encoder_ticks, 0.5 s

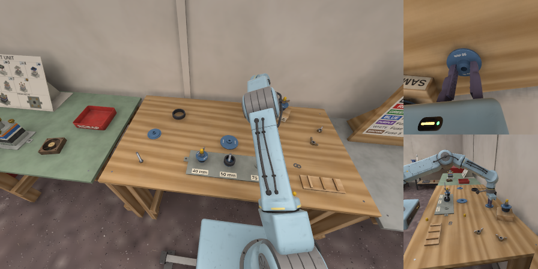R joints -13 64 -29 57 8 77 -35, 736 11 24, -1 1 -100, 1 100 1, 23. Torso joints 509. Base. Camera 17 194 653, 65 8 -76, 12 -99 0
1905,2781,1719,2697,2135,2927,1646,23,509,0,0,2048

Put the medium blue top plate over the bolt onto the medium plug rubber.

1812,2629,1701,2963,2167,2804,1608,0,508,0,0,2048
